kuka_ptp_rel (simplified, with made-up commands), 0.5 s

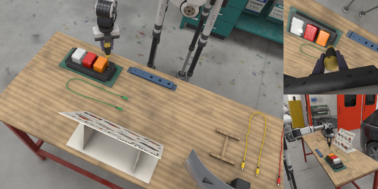R joints 98 112 -86 98 -68 91 154, 587 -362 225, 0 0 -100, -45 89 0, 31. Torso joints 671. Base. Camera 1334 -111 1106, -52 -4 -86, -20 98 8

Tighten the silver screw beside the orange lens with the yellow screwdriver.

PTP_REL {A1 -0.98, A2 -5.35, A3 4.32, A4 -0.44, A5 -4.35, A6 5.47, A7 -48.23}
GRIP(21.4)
SET_torso({t1 1.1})
